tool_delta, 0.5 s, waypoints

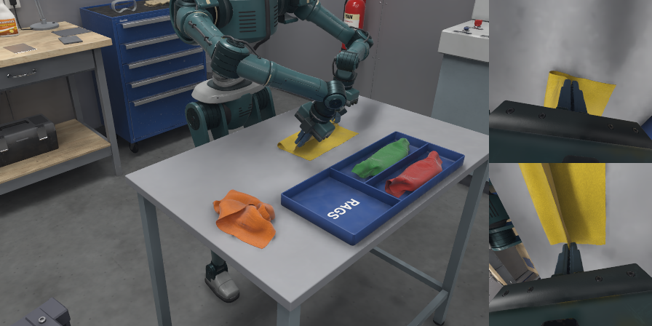R 161 619 1222, -36 86 36, 61 51 -60, 2. L 307 632 1422, -8 99 8, 67 11 -73, 3. Base. Camera 665, -1 49 87, 100 2 0

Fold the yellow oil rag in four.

R501527502505500500498 L501516506499499501498 B500500500
